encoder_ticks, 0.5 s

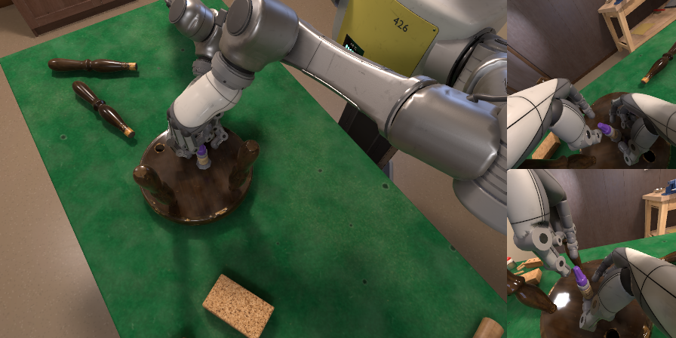R joints 70 58 -57 124 -134 57 -62, 574 -4 59, 13 76 -64, 98 -17 0, 25, tips 15 23 123, 17 80 125, 7 47 80, -11 44 71. L joints 113 50 -90 125 74 -77 103, 582 11 135, 0 0 -100, -100 0 0, 12, tips 15 -30 134, 16 -71 136, 7 -47 80, -11 -43 71. Torso joints 578. Camera 698 327 640, -29 -37 -88, -83 56 4
2847,2703,1396,3455,518,2694,1348,25,15,23,123,17,80,125,7,47,80,-11,44,71,3331,2612,1028,3472,2887,1166,3224,12,15,-30,134,16,-71,136,7,-47,80,-11,-43,71,578

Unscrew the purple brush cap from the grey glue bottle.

2847,2703,1396,3455,518,2694,1348,73,9,-10,133,17,113,134,7,47,79,-11,44,72,3331,2612,1027,3472,2887,1167,3224,12,15,-31,134,16,-71,135,7,-46,79,-11,-43,71,578
